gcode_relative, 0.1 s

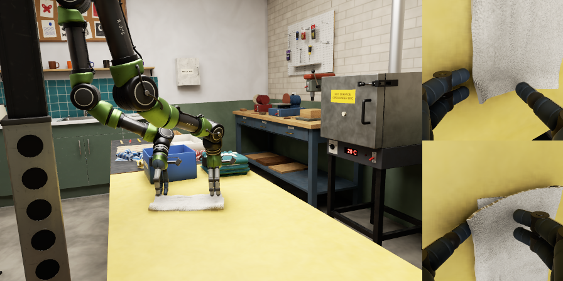R 464 -121 831, -16 -29 -94, -54 -78 33, 47, tips 0 -33 145, 12 31 146, -12 31 146. L 292 7 831, -16 -28 -95, -53 -78 32, 53, tips 0 36 145, 12 -34 147, -12 -34 147. Base. Camera -110 -1109 1227, 49 86 -17, 86 -50 -4

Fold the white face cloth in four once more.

T1 G91 G1 X1.0 Y1.0 Z0.6 A0.0 B0.0 C0.0 S46.8
T2 G91 G1 X0.8 Y1.2 Z0.2 A0.0 B0.0 C0.0 S52.3
